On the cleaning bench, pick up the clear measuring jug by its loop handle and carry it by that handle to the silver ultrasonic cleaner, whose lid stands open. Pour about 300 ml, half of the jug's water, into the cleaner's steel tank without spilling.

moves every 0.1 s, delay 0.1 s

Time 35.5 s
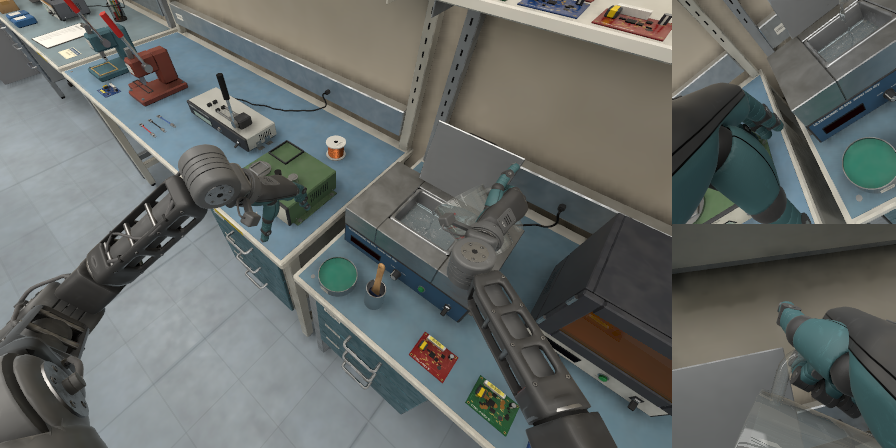C554 R588624364513543589581443515000t554600578i523541558m505540553r488542548e572607228 L476632346500600499434499425096t515512623i521394624m504394625r487393622e390624289

R503497497503500503500t501499500
R504496496504500504500
R505496495505500504500t503499501
R504496494505500504500t503499501
R504496494506500505500
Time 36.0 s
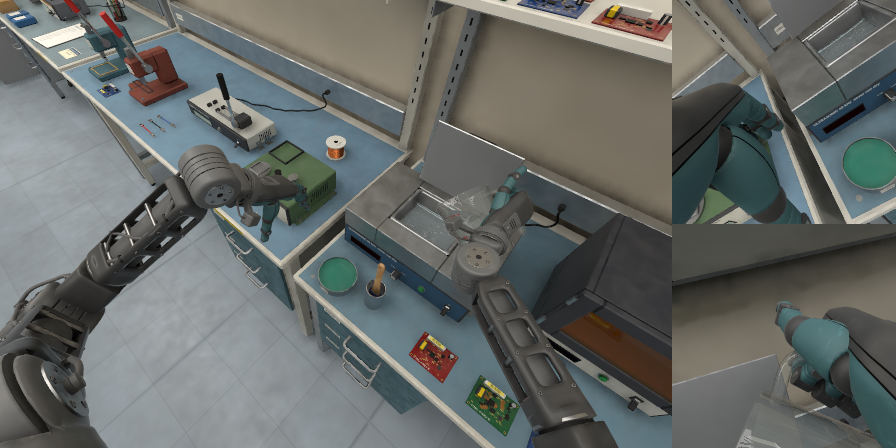C554 R590622361510536593584447511000t557599579i523541558m505541553r488542548e574609225 L476632346500600499434499425096t515512623i521394624m504394625r487393622e390624289

R504496494507500505500t501499500
R505496494507500505500t502499500
R505497494507500506500t504498501
R505497494507500506500t504498501
R504498494507500506500
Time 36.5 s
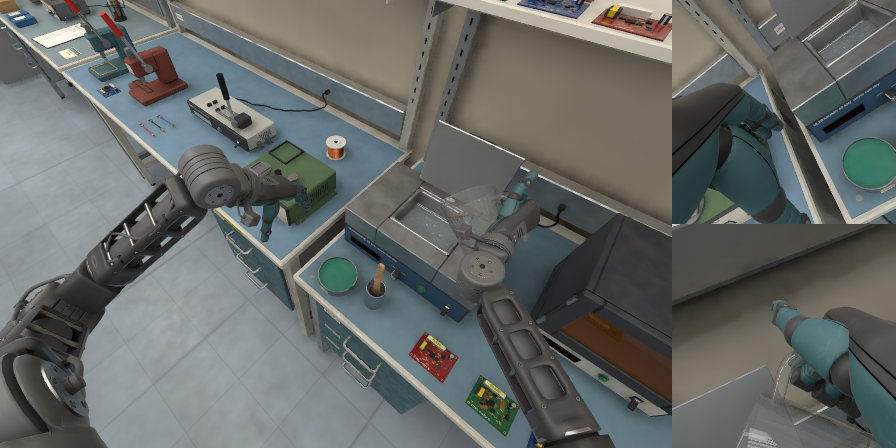C554 R592620358507524597589454505000t561597579i523541558m505541553r488542548e576612222 L476632346500600499434499425096t515512623i521394624m504394625r487393622e390624289

R504498495507500505500t502499500
R504499495507500505500t502499500
R504499496506500505500
R503499497505500505500t499500500
R502499498504500504500t499500500
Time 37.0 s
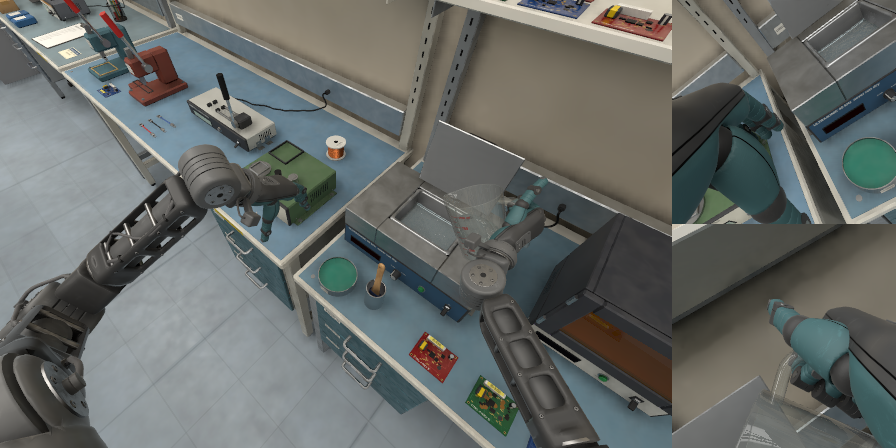C554 R594620356506514599592461500000t563596579i523541558m505541553r488542548e576614220 L476632346500600499434499425096t515512623i521394624m504394625r487393622e390624289

R502499498503501503500
R502500498502501502500
R501499499502500502500
hold
Rt499501500
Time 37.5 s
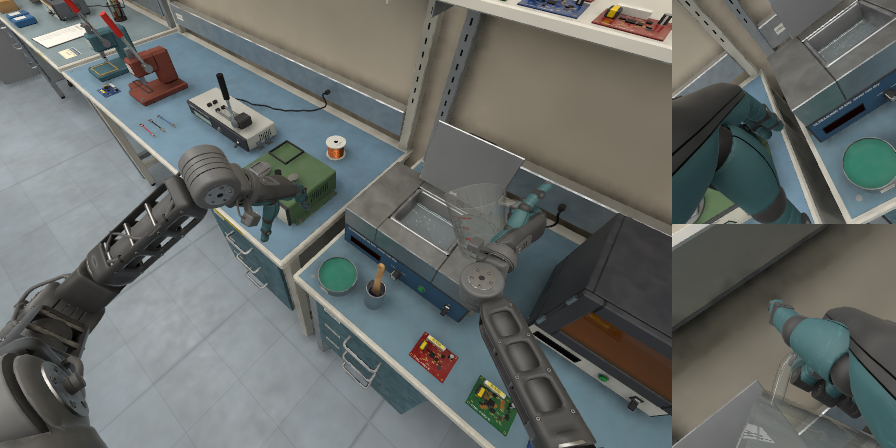C554 R594619355506509599593464498000t562596579i523541558m505541553r488542548e575615220 L476632346500600499434499425096t515512623i521394624m504394625r487393622e390624289

hold
hold
hold
hold
hold
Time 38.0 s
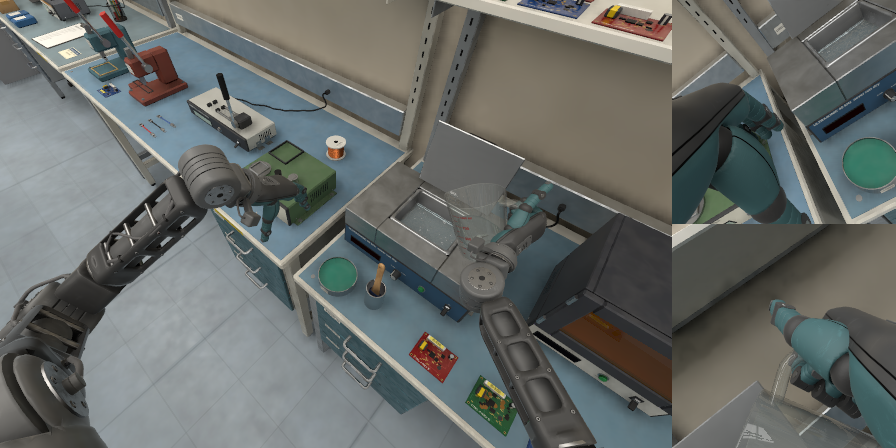C554 R594619355506509599593465498000t562597579i523541558m505541553r488542548e575615220 L476632346500600499434499425096t515512623i521394624m504394625r487393622e390624289

hold
hold
hold
hold
hold
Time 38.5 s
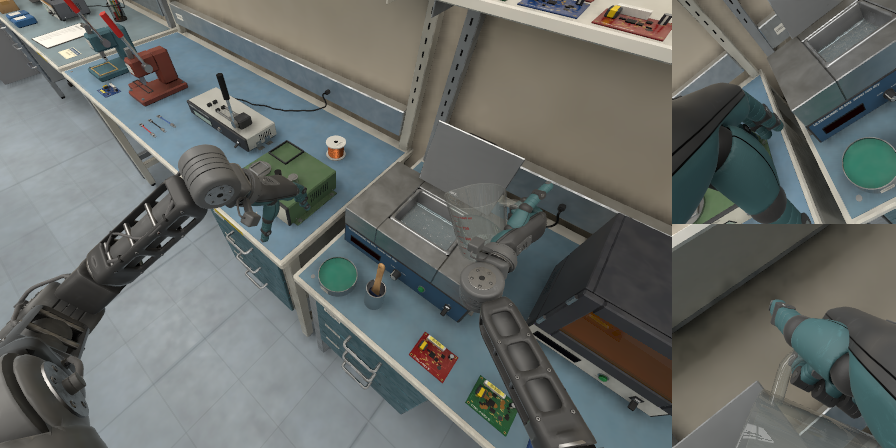C554 R594619355506509599593464498000t562597579i523541558m505541553r488542548e575615220 L476632346500600499434499425096t515512623i521394624m504394625r487393622e390624289

hold
hold
hold
hold
hold
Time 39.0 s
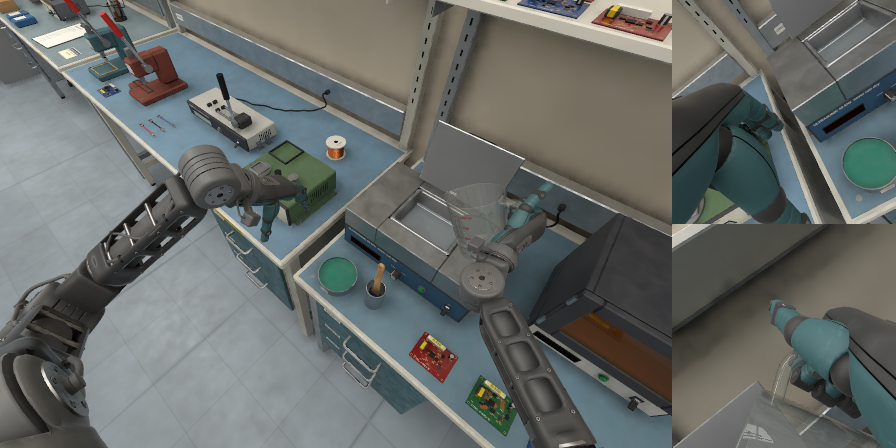C554 R594619355506509599593464498000t562597579i523541558m505541553r488542548e575615220 L476632346500600499434499425096t515512623i521394624m504394625r487393622e390624289

R500500498501500501500
R500500496502500502500
R500500492504500503500
R499500489505500504500
R498501484507500506500e506508489
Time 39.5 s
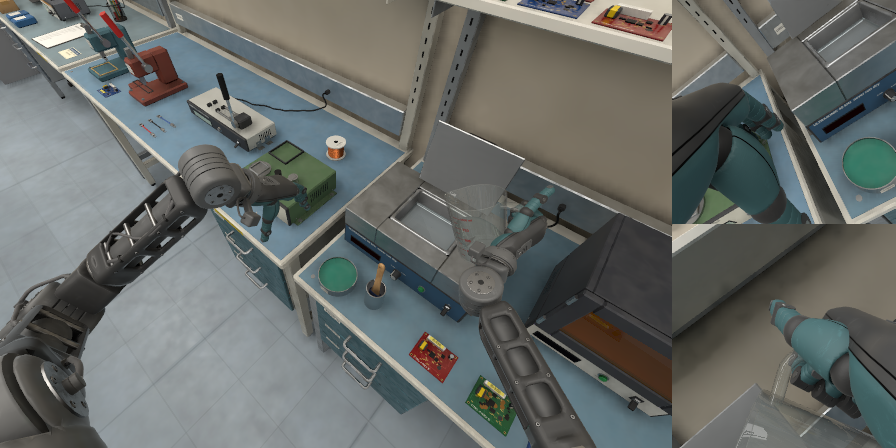C554 R594619352506504600594468496000t562597579i523541558m505541553r488542548e576617217 L476632346500600499434499425096t515512623i521394624m504394625r487393622e390624289

R496502480509501507500e505510486
R494502474511501508500e505514481
R492505468511501508500e505518476
R491505463512501508500e506519472
R489505459512501509500e505519470
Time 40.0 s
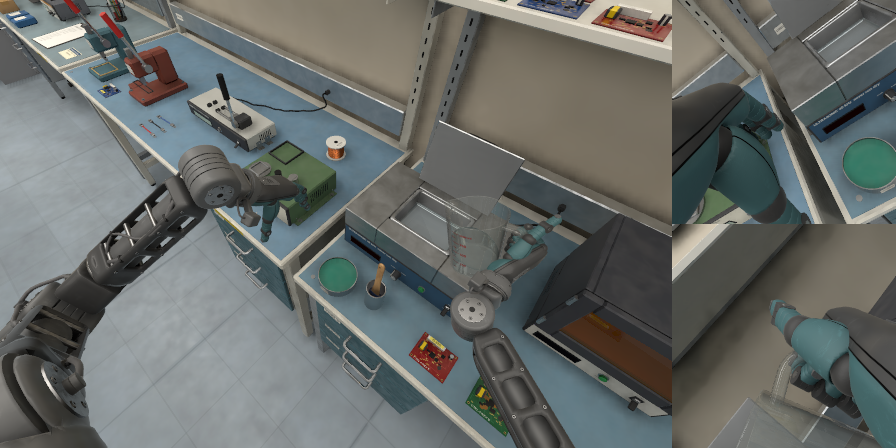C554 R591621340507489599597479490000t561597579i523541558m505541553r488542548e578622210 L476632346500600499434499425096t515512623i521394624m504394625r487393622e390624289

R487507456512501509500e503519468
R485509453511501509500e501519466
R483511452510501508500e499518466
R482511452509502508500e498517466
R481512453507502506500e498514467
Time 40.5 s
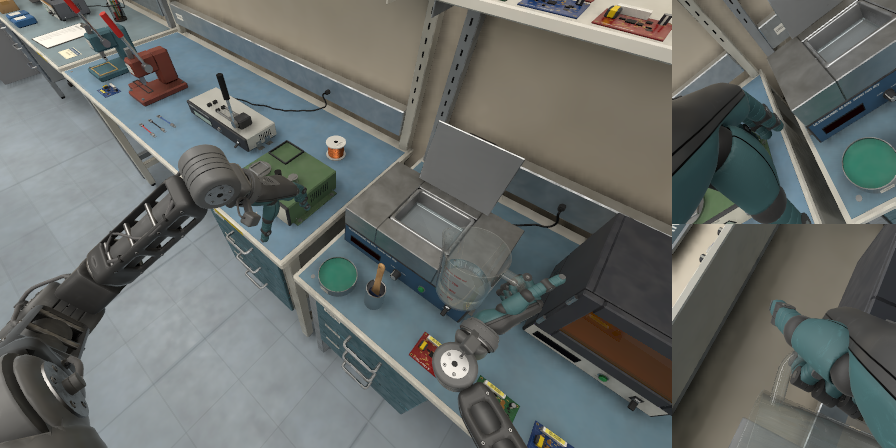C554 R585625317512472595599495486000t561597579i523541558m505541553r488542548e580632193 L476632346500600499434499425096t515512623i521394624m504394625r487393622e390624289

R481513453506502505500e498512467
R482513455504501503500e497510468
R482514458503501503500e497509470
R483513463e497507474
R484511468502501502500e496505478
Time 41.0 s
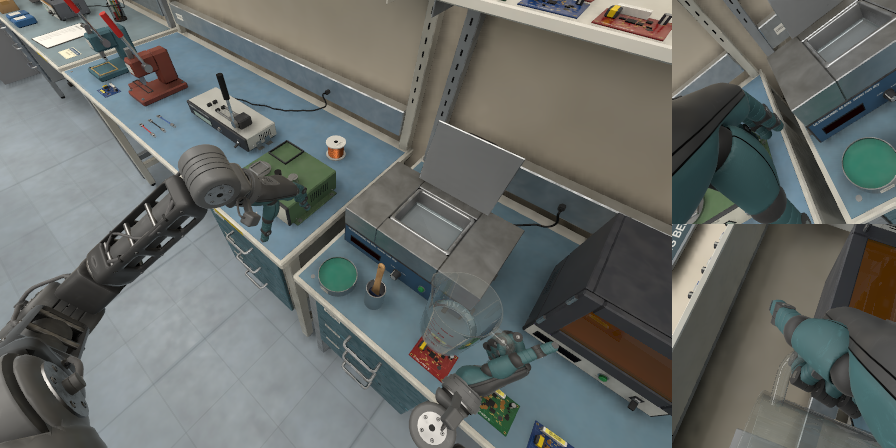C554 R575632292517466592599503483000t561597579i523541558m505541553r488542548e579638174 L476632346500600499434499425096t515512623i521394624m504394625r487393622e390624289

R487509474e496503483
R490508480e497502487
R493506486e498502491
R495503491501500501500e498502495
R497501495
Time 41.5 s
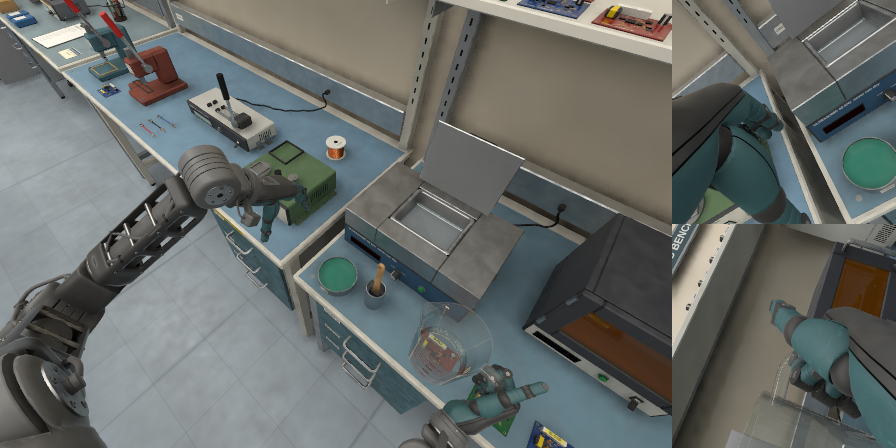C554 R570636282517465592598503483000t561597579i523541558m505541553r488542548e578639167 L476632346500600499434499425096t515512623i521394624m504394625r487393622e390624289

hold
R500500500501500501500
hold
hold
hold
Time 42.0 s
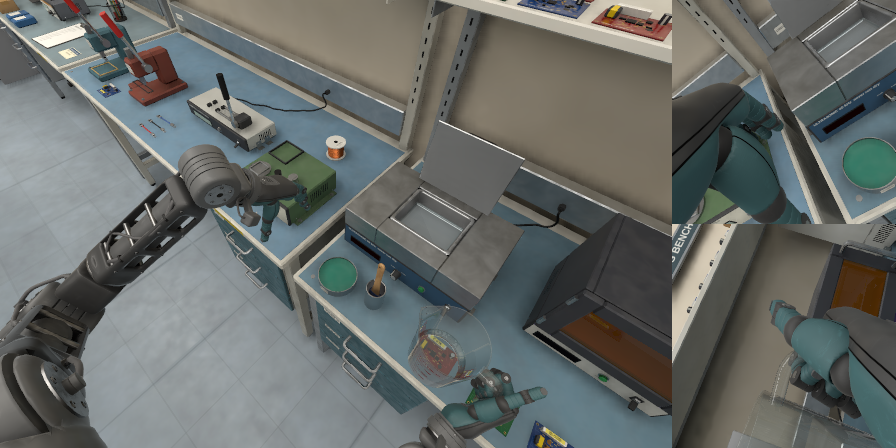C554 R570636281517464592598504483000t561597579i523541558m505541553r488542548e578639167 L476632346500600499434499425096t515512623i521394624m504394625r487393622e390624289

B500496500
B500489500
B500480500
B500472500
B500464500
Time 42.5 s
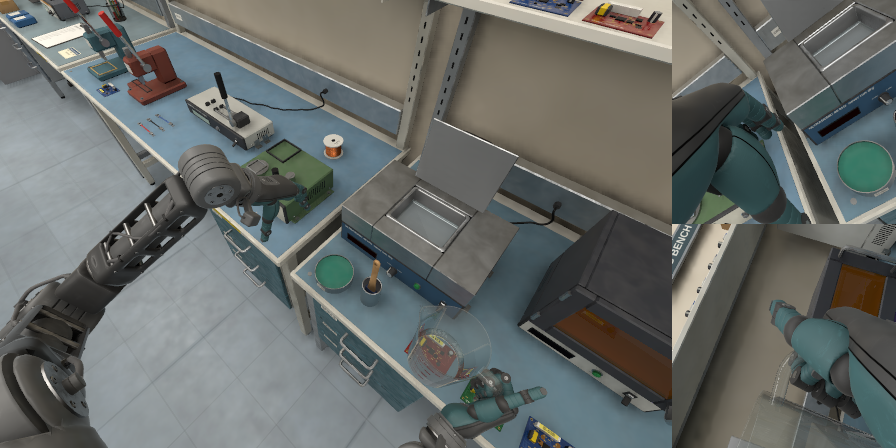C554 R570636281517464592598504483000t561597579i523541558m505541553r488542548e578639167 L476632347500600499434499425096t515512623i521394624m504394625r487393622e390624289

B500457500
B500450500
B500444500
B500439500
B500434500
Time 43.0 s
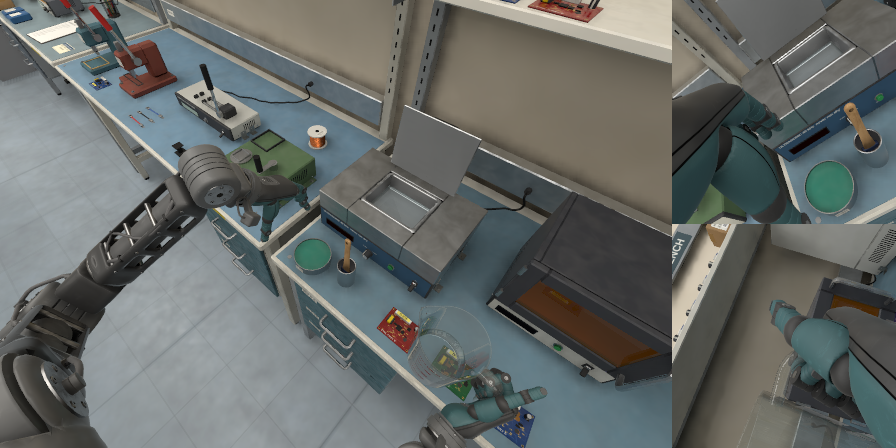C554 R570636281517464592598504483000t561597579i523541558m505541553r488542548e576639169 L476632347500600499434499425096t515512623i521394624m504394625r487393622e388624291

B500430500
Rt499501500 B500427500
B500424499
B500423499
B500422500
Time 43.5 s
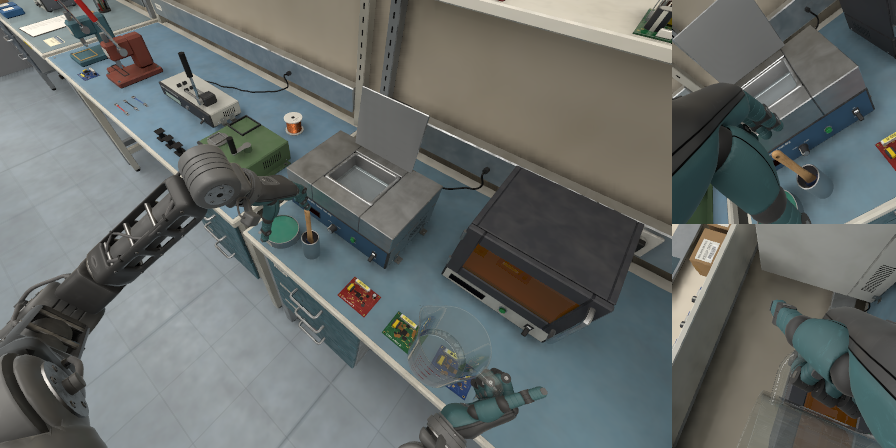C554 R570636281517464592598504483000t561598579i523541558m505541553r488542548e575639169 L476632347500600499434499425096t515512623i521394624m504394625r487393622e387624292

B500423500
Rt500499500 B500425500
Rt503498500 B500427500
B500430500
B500434500
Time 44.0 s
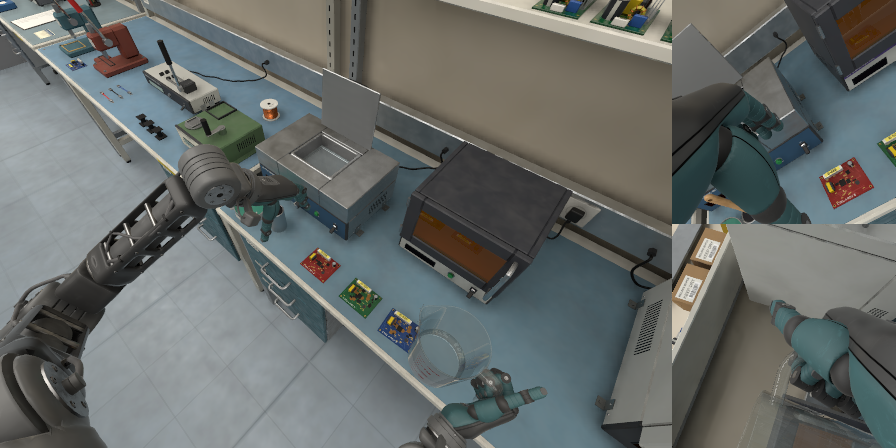C554 R570636281517464592598504483000t562597579i523541558m505541553r488542548e575639169 L476632346500600499434499425096t515512623i521394624m504394625r487393622e387624292

Rt497501500 B500439500
Rt495503499 B500444500
Rt494503499 B500451500
Rt495502499 B500458500
B500465500
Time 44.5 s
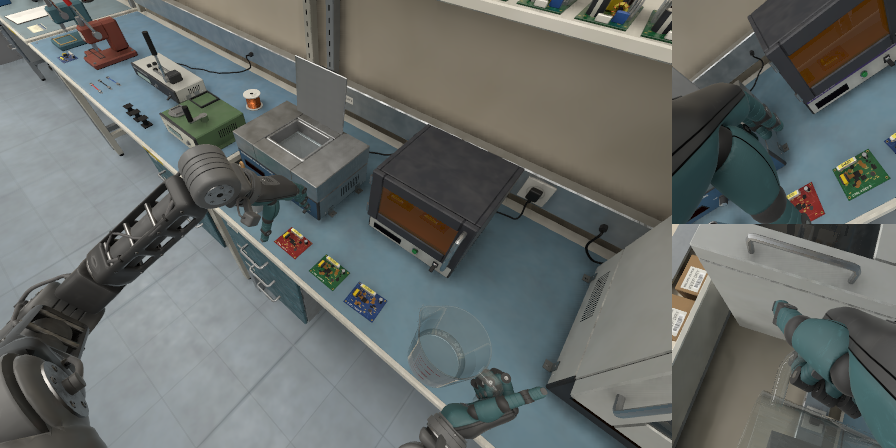C554 R570636281517464592598503483000t557599578i523541558m505541553r488542548e578639167 L476632346500600499434499425096t515512623i521394624m504394625r487393622e390624289

R499499501501500502500 B500472500
B500481500
B500489500
hold
hold
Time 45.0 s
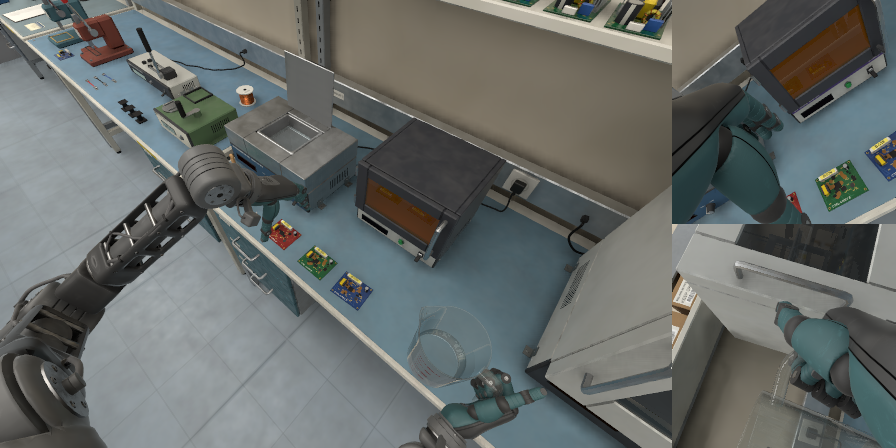C554 R570636281517463591598504483000t556599578i523541558m505541553r488542548e578639167 L476632346500600499434499425096t515512623i521394624m504394625r487393622e390624289

hold
R501500500
R503503499
R507508497
R512515495
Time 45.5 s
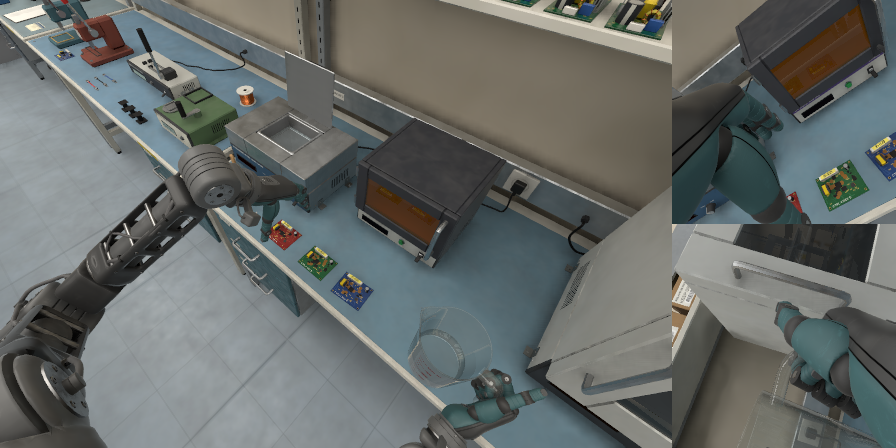C554 R570637281518463591598505483000t556599578i523541558m505541553r488542548e578639166 L476632346500600499434499425096t515512623i521394624m504394625r487393622e390624289

R519523492500501500500
R525529491
R528532491500501500500e504497495
R530533491500501501500e504497497
R532533492500502501500e503498499
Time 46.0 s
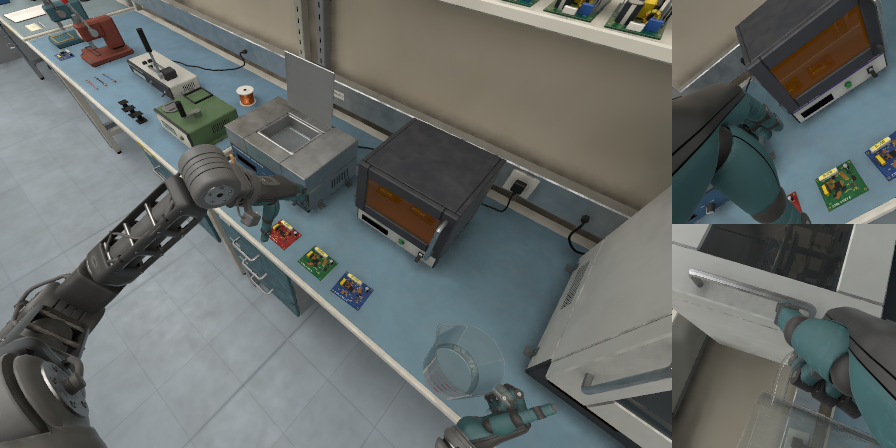C554 R581650277518463591598503482000t556599578i523541558m505541553r488542548e579638163 L476632346500600499434499425096t515512623i521394624m504394625r487393622e390624289

R532533493
R532530495500502501500
R533527495
R531524497499502501500
R527522498
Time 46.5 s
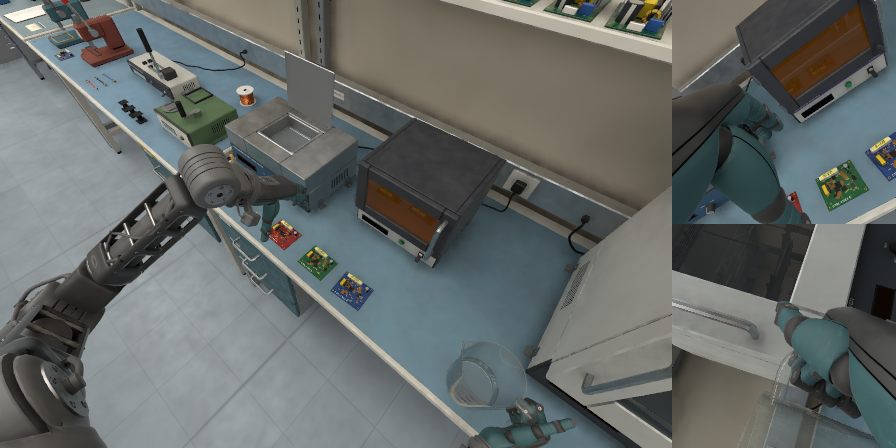C554 R599667273520463591598503479000t556599578i523541558m505541553r488542548e579638164 L476632346500600499434499425096t515512623i521394624m504394625r487393622e390624289

R519519500
R513517500
R508512500
R505509500
R503505501
